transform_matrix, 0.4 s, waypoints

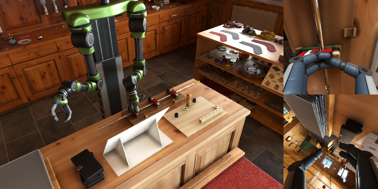R 433 -556 1146, 77 -32 -55, -9 80 -60, 41, tips 0 -30 145, 12 29 147, -12 29 147. L 414 -57 925, 1 -1 -100, 99 -16 1, 0, tips 0 6 126, 12 -9 128, -12 -5 128. Base. Camera 1503 -664 1967, -69 43 -58, 56 83 -6
right matrix: -0.631 -0.090 0.771 0.433 -0.509 0.797 -0.324 -0.556 -0.585 -0.597 -0.549 1.146; gripper: 0.041; thumb: 0.000 -0.030 0.145; index: 0.012 0.029 0.147; middle: -0.012 0.029 0.147
left matrix: 0.164 0.986 0.008 0.414 0.986 -0.164 -0.006 -0.057 -0.005 0.009 -1.000 0.925; gripper: 0.000; thumb: 0.000 0.006 0.126; index: 0.012 -0.009 0.128; middle: -0.012 -0.005 0.128
base: 0.000 0.000 0.000

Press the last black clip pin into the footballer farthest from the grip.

right matrix: -0.631 -0.090 0.770 0.434 -0.509 0.797 -0.324 -0.556 -0.585 -0.597 -0.549 1.146; thumb: 0.000 -0.030 0.146; index: 0.012 0.028 0.147; middle: -0.012 0.028 0.147
left matrix: 0.163 0.987 -0.001 0.410 0.987 -0.163 0.000 -0.057 0.000 -0.001 -1.000 0.927; thumb: 0.000 0.006 0.128; index: 0.012 -0.009 0.129; middle: -0.012 -0.006 0.130
